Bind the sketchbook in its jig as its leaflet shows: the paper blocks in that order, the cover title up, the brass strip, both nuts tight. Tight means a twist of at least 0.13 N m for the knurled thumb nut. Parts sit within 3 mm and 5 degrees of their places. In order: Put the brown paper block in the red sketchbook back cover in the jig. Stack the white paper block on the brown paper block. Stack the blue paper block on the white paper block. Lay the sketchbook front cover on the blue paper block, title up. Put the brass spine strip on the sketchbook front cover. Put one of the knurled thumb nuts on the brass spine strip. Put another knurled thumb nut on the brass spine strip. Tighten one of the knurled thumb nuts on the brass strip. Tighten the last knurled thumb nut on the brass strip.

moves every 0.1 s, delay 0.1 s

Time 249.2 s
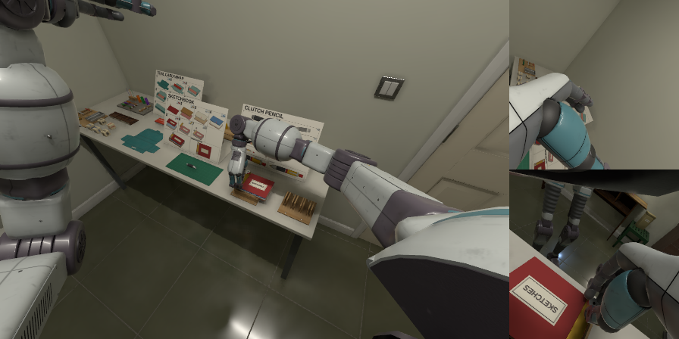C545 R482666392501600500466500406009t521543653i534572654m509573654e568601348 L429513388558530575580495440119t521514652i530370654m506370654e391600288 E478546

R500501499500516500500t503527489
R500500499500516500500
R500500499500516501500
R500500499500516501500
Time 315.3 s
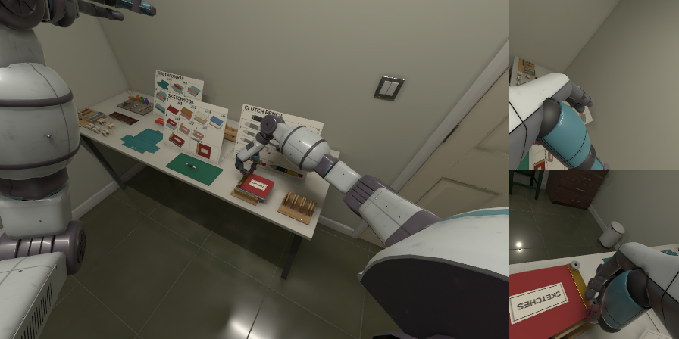C545 R491666410500600499402500478008t520543653i533571654m509572654e584615334 L429513387558530575580495440119t521514652i530370654m506370654e391600288 E478546

R499500500
hold
R499500500501499500500t503514496i499493498m500494498
R499500500501498500500t499500500i500499500m500499500
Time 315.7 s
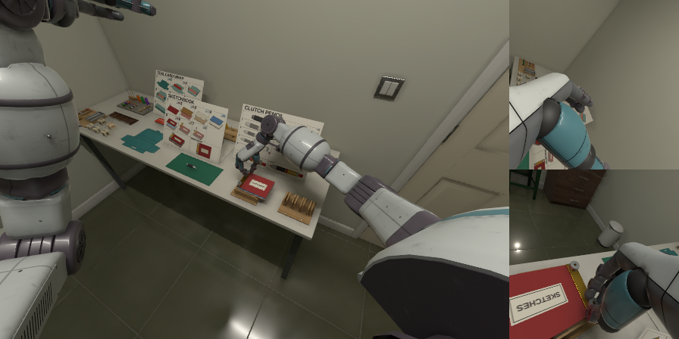C545 R491666410500600499402500478008t520543653i533571654m509572654e584615334 L429513387558530576580495440119t521514652i530370654m506370654e391599288 E478546

R499500500500498500500i500501500m500501500
R499500500500497500500t500500499
Rt500500499i500501499m500501499
R500500500500497500500i500501500m500502500
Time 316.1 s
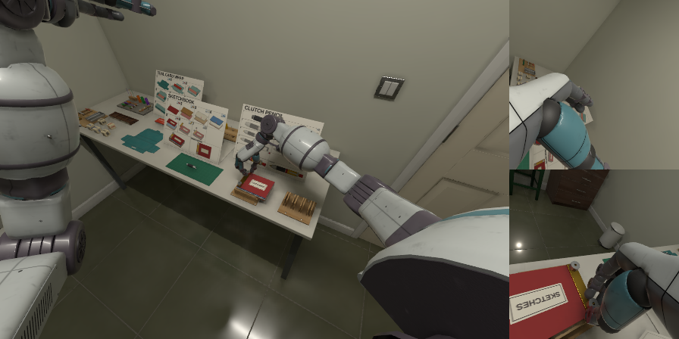C545 R491666410500600500403500475012t520540653i534573655m509573654e584615334 L429513387558530576580495440119t521514652i530370654m506370654e391600288 E478546

R500500500500488499500t500497500i500506500m500506500
R500499501500471499500t501496500i499507500m500507500
R499498501499458500500i500506500m500506500
R498498501499453500500t501498500i500502500m500502500
